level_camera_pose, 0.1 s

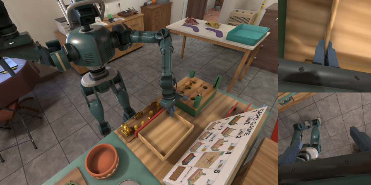R -440 268 461, 0 100 0, -84 0 -54, 110. L 148 638 497, 18 97 -18, -74 2 -67, 5. Base. Camera 712, -4 68 73, 100 7 0
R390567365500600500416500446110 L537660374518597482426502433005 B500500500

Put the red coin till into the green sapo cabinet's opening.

L534650379517597482426500433000
